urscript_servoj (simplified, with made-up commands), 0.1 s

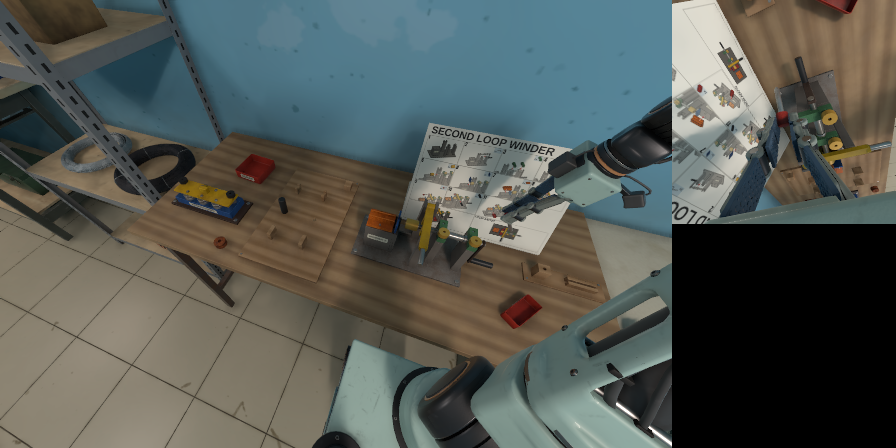R joints 36 18 15 105 15 59 66, 476 -103 197, 10 28 -95, -99 11 -7, 16. Torso joints 344. Base. Camera -11 161 642, 56 21 -80, 34 -94 0
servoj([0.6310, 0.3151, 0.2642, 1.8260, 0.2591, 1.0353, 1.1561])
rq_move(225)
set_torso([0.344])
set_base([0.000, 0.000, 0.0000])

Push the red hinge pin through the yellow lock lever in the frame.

servoj([0.4062, 0.2202, 0.2670, 1.8834, 0.0511, 0.9694, 1.4781])
rq_move(254)
set_base([0.000, 0.000, -0.0002])
